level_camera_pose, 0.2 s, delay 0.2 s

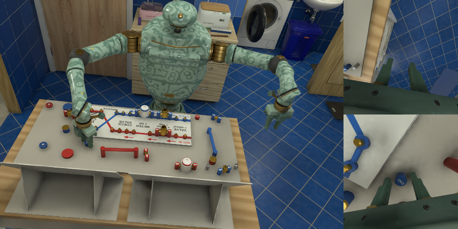R -287 1014 847, 1 100 0, 75 -1 -66, 42. L 562 872 900, 1 100 1, 100 -1 8, 34. Base. Camera 1045, 7 68 73, 99 -11 0
R428753462501600500575499434042 L640718475501600501600499508034 B500500500

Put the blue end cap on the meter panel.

R428754462501600500575499434011
